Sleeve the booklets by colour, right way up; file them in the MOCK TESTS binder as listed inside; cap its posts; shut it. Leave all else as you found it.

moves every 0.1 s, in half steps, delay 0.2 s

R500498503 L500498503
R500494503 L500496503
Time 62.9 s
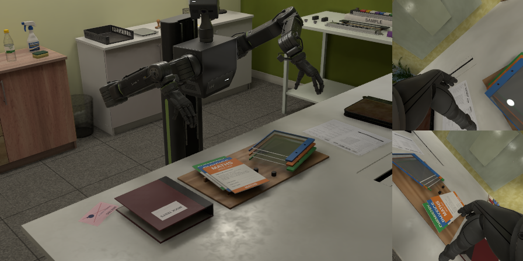C524 R483676682500600500579500438081t513490603i518589604m503590605r489590602l476588586e411666733 L605665728500600500422500562080t513510603i518411604m503410605r489410602l476412586e599615818

R500486503e500488500 L500488503e500490497
R500474503e500474500 L500474503e500476497
R500460503e500460500 L499460504e500460497
R499448504e501452498 L499448504e498452499
R500436503e502446494 L499436504e498448499
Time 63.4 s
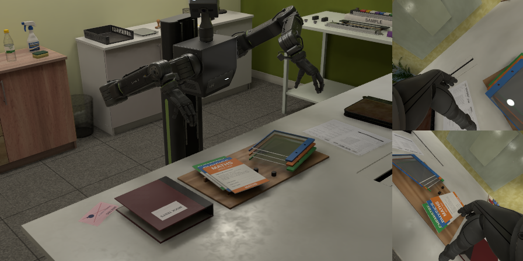C524 R484674682500600501579500438081t513490603i518589604m503590605r489590602l476588586e411664733 L605663728500600500422500562080t513510603i518411604m503410605r489410602l476412586e599613818

R499436502e502444494 L500436503e498448499
R499442502e501446496 L500442503e498448499
R500450503e500450500 L500450503e500450497
R499448504e500448500 L499448502e500448497
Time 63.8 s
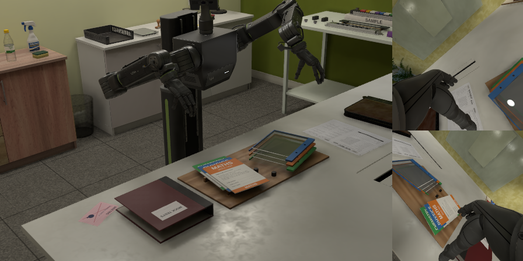C524 R484664682500600500579500438081t513490603i518589604m503590605r489590602l476588586e411655732 L605653728500600500421500562080t513510603i518411604m503410605r489410602l476412586e599604819

R499446504e500446500 L500446503e500448497
R499444504e500446500 L500444503e498448499
R500448503e501450498 L499450504e498450499
R500450503e501452498 L499450504e500452497
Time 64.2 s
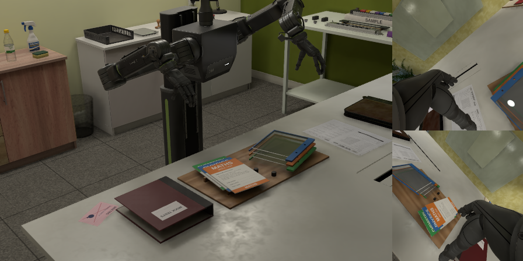C524 R483654682500600501579500438081t513490603i518589604m503590605r489590602l476588586e411646732 L605644728500600500421500562080t513510603i518411604m503410605r489410602l476412586e599594819

R500450503e501452498 L499450504e500452497
R500450503e500452500 L500450503e500452497
R500450503e500450500 L500450503e500452497
R500448503e500450500 L500450503e500450497
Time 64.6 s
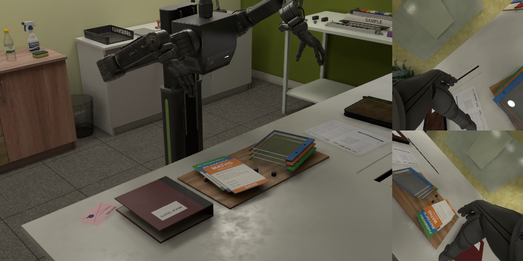C524 R484645682500600501579500438081t513490603i518589604m503590605r489590602l476588586e411637732 L605635728500600500421500562080t513510603i518411604m503410605r489410602l476412586e599586819

R499446502e500448500 L500446503e500448497
R497448503e499446502 L499450504e500448497
R499458504e498448506 L499458504e500452497
R499470504e498462506 L499472504e500466497
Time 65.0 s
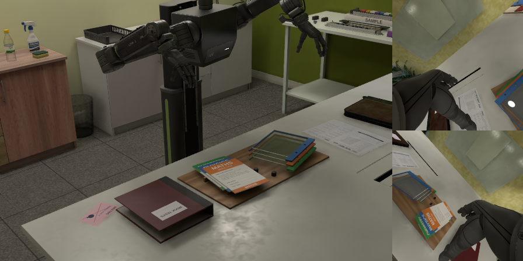C524 R484635682500600501579500438081t513490603i518589604m503590605r489590602l476588586e411626732 L605625728500600500421500562080t513510603i518411604m503410605r489410602l476412586e599574819

R500484503 L500484503
hold
hold
hold
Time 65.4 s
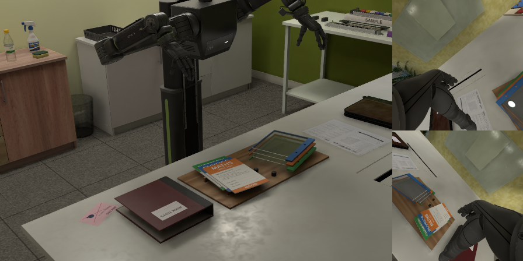C524 R483631682500600501579500438081t513490603i518589604m503590605r489590602l476588586e410621733 L605620729500600500422500562080t513510603i518411604m503410605r489410602l476412586e599570818

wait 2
L499498504
Ri501500500r500491501l500498501
Rm501500500r500464495l502480506
Ri502500500m502500500r502447473l505455497
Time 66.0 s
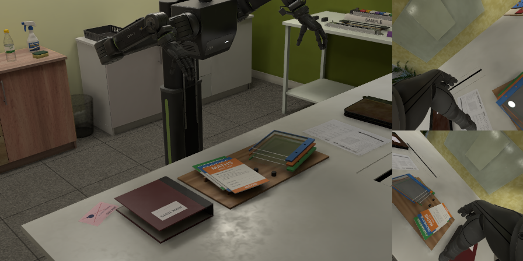C524 R483631682500600501579500438081t513490603i518589604m503590605r489590602l476588586e410621733 L605620728500600500422500562080t513510603i518411604m503410605r489410602l476412586e599570818

Rr502458456l506449473
Rr502481463l503469461
Rl502491469
Rl500500489
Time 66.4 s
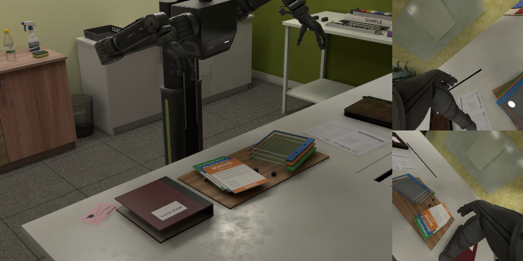C524 R483631682500600501579500438081t513490603i520589604m505590605r491534568l482535573e410621733 L605620728500600500422500562080t513510603i518411604m503410605r489410602l476412586e599570818

Rr500501496l501500496 Lm500501500r500501500
R505524510500504500500r500500498 L498502506494508498500t500494501i500506501m500506500r500506500l500504502
R514564517500510500500r500500498e498526517 L495508509487520494500t500489501i500511501m500512500r500512500l500509504
R522598527502516501500r500500499l500500499e496542526 L495512512481530491500t500488501i500513501m500512500r500512500
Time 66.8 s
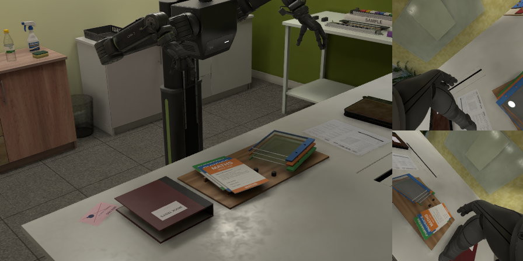C524 R484631682500600500579500438081t513489603i520589604m505590605r491534557l482532552e410621733 L605620728500600500422500562080t513510603i518411604m503411605r490411602l476412586e599570819

R526612531502518501500e503554524 L493514515479536490500t500488500i500511500m500512500r500512500l500505502
R528618532502518501500e505558525 L493514515479538490500t500488500i500511500m500512500r500512500l501507502
R528618532502518501500e507552522 L491516513478538489500t500488500i500510500m500512500r500512500l501512502
R526618531502518501500e507542519 L491516513477538490500t500488500i500511500m500512500r500512500l500515501
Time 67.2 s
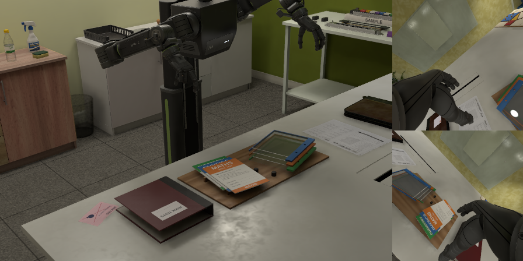C524 R486646685499600501573502432081t513489603i520589604m505590605r492533556l482533550e410627737 L604622729504599491432510573059t513497605i518425606m503424605r490424602l476421590e603571825

R526616531502518501500e511548518 L493516515477538490500t500490500i500511500m500511500r500511500l500514501
R526616531502518501500e514546512 L494516516476538487500t500492500i500506500m500505500r500505500l500505500
R529616531502518501500 L496514517476536487500t500497500i500504500m500504500r500503500l500504500
R526618531502518501500 L496514517475534486500t500500499m500501500
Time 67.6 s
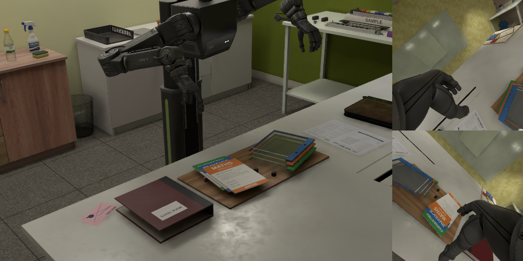C524 R491667690498600503565503424081t513489603i520589604m505590605r492534556l482533550e411636741 L603625731507597476452524584031t513483605i518439606m503440605r490440602l477437592e609575833

R526618531502518501500 L496514517473532485500t500493498i500506499m500504499
R520592526502514501500 L496514517475530483500t500498500i500501500m500501500
R512552516 L496514520473526482500t500495499i500503499m500501499
L497514521472524481500t500502501i500498500m500499500
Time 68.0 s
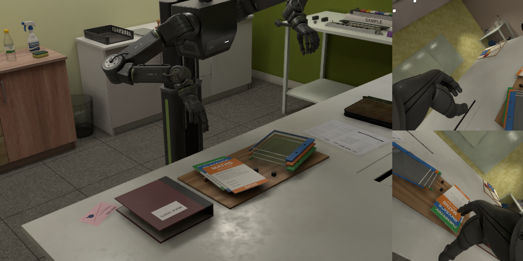C524 R496688695498600504556505417081t513489603i520589604m505590605r492534556l482533550e414644742 L602628732508591460473541587022t513478604i518444605m503443605r490442602l477441592e614583842

L497512521472524481500
L499512523470522479500
L502512523469520478500
L500512524467518477500
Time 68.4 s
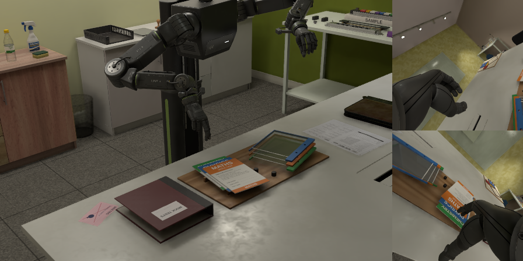C524 R498695696497600505553505415081t513489603i520589604m505590605r492534556l482533550e416647742 L602630735511582444493557582020t513477604i518444605m503444605r490443602l477441592e618595850

L502512525467516477500
L503512527468514475500
L503514527468512472500
L503514527470510471500
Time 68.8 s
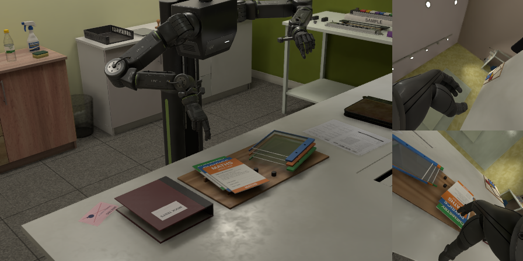C524 R498695696497600505553505415081t513489603i520589604m505590605r492534556l482533550e416647742 L602631738514568428510571569022t513478605i518444605m503444605r490443602l477441592e619611858

L505514528470508471500
L505514528470506471500
L506516529469504468500
L506516529471500467500
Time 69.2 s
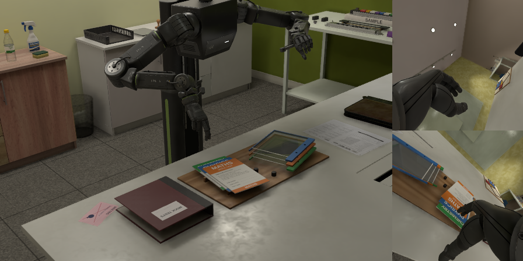C524 R498695696497600505553505415081t513489603i520589604m505590605r492534556l482533550e416647742 L603633743520548415530580552022t513478605i518444605m503444605r490443602l477441592e614635867

L508516531471496467500e397652506
L511518530472494465500e377652492
L514522533474492466500
L514522533476490466500
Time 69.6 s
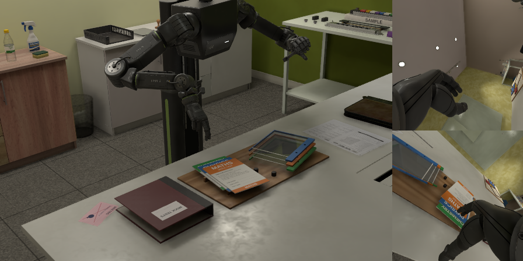C524 R498695696497600505553505415081t513489603i520589604m505590605r492534556l482533550e416647742 L603635747526531408545580539022t513478605i518444605m503444605r490443602l477441592e603653869

L511520533476490466500
L509520532478490465500
L509520532479490463500
L508520533480490462500
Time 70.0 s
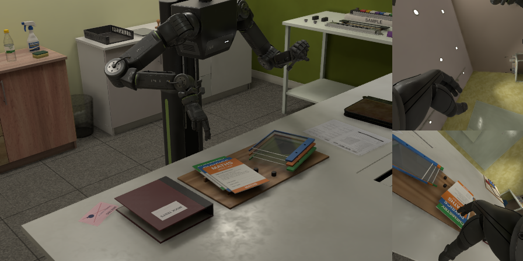C524 R498695696497600505553505415081t513489603i520589604m505590605r492534556l482533550e416647742 L606638753534511407560574531022t513478605i518444605m503444605r490443602l477441592e582674866

L508522533483490461500
L507522532484488460500
L507522532487486460500
L507524532489486458500
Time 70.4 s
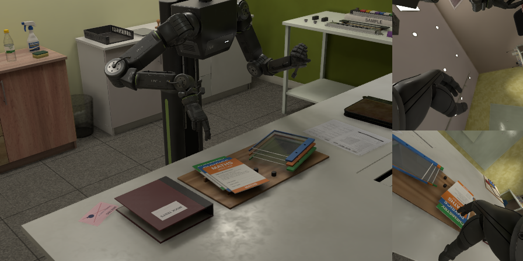C524 R498695696497600505553505415081t513489603i520589604m505590605r492534556l482533550e416647742 L608642758540491409574561526022t513478605i518444605m503444605r490443602l477441592e570680863

L508526533491486458500
L508526533491486458500
L507526532494484458500
L507526532496486459500
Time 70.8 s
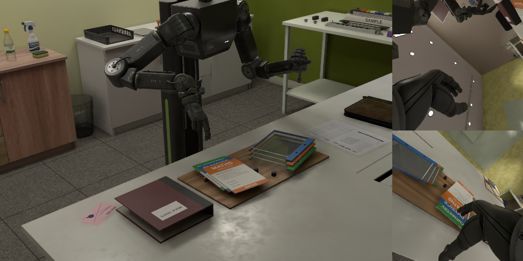C524 R498695696497600505553505415081t513489603i520589604m505590605r492534556l482533550e416647742 L609646764543474413586543529022t513478605i518444605m503444605r490443602l477441592e563683862

L507526532499486459500
L507528532499488459500e488502508
L507528532501488459500e489500509
L507528532503488460500
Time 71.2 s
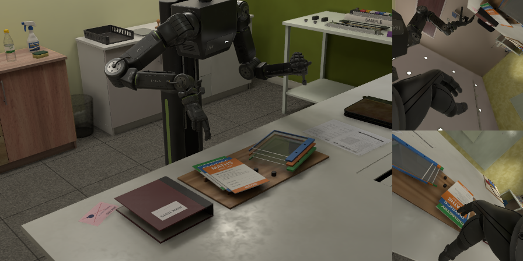C524 R498695696497600505553505415081t513489603i520589604m505590605r492534556l482533550e416647742 L610650769542461418591521536022t513478605i518444605m503444605r490443602l477441592e560683864

L507528532504488459500
L507528532507490458500
L507528532510490458500
L507530532511490460500
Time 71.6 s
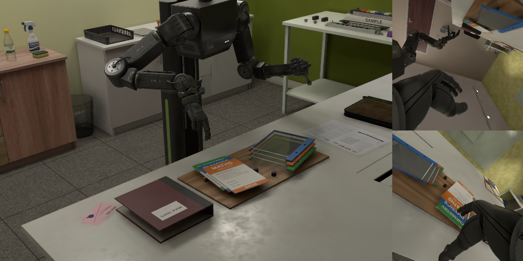C524 R498695696497600505553505415081t513489603i520589604m505590605r492534556l482533550e416647742 L611655775536452420590497543022t513478605i518444605m503444605r490443602l477441592e559683866

L505530531511490460500
L504530532514492459500
L504530532514492459500
L505532534517492459500e511482549
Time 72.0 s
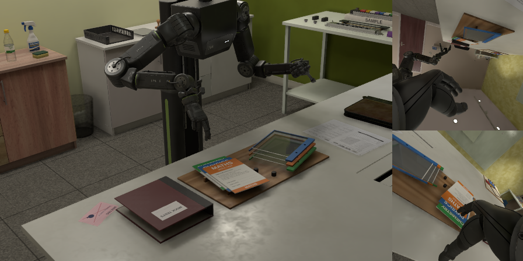C524 R498695696497600505553505415081t513489603i520589604m505590605r492534556l482533550e416647742 L612660780528448419583472547022t513478605i518444605m503444605r490443602l477441592e559682871

L505532534517494459500e514478554
L505532534518494460500
L504530535520496462500
L504530535522498463500
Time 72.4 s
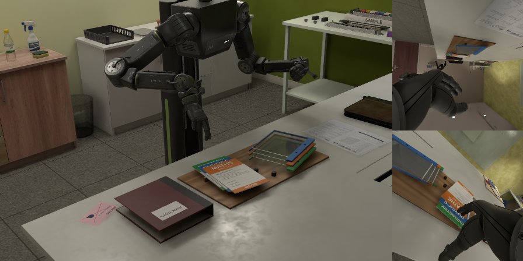C524 R498695696497600505553505415081t513489603i520589604m505590605r492534556l482533550e416647742 L613666786519451415571447547022t513478605i518444605m503444605r490443602l477441592e560679878

L504528535523498464500
L505528536525500466500
L505526536526500467500
L505528536529502470500
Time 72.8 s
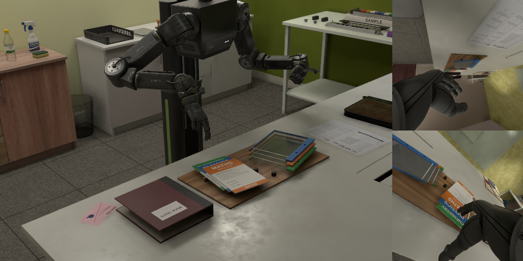C524 R498695696497600505553505415081t513489603i520589604m505590605r492534556l482533550e416647742 L613672791510458410555427540022t513478605i518444605m503444605r490443602l477441592e561676886

L504528535529504470500
L504528535531504471500
L504526535533504471500
L504526538533504471500
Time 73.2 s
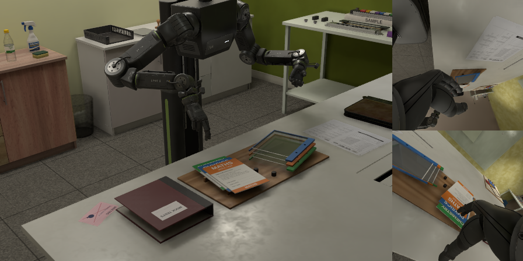C524 R498695696497600505553505415081t513489603i520589604m505590605r492534556l482533550e416647742 L614677798502473404539412526022t513478605i518444605m503444605r490443602l477441592e563671893

L504526538533504471500
L503528537533504471500e506472529
L503528537533506471500e506474527
L503528537533506471500
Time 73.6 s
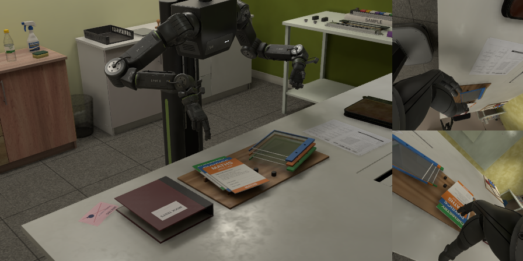C524 R498695696497600505553505415081t513489603i520589604m505590605r492534556l482533550e416647742 L614683804497493400523403506022t513478605i518444605m503444605r490443602l477441592e565665900

L504526535533504471500
L502520528525504477500
L500512516515502486500
hold
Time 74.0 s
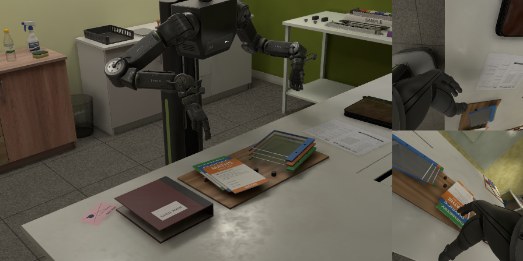C524 R498695696497600505553505415081t513489603i520589604m505590605r492534556l482533550e416647742 L615689810494514401505401485022t513478605i518444605m503444605r490443602l477441592e566661904

hold
hold
R497536500 L500498500
R498572499
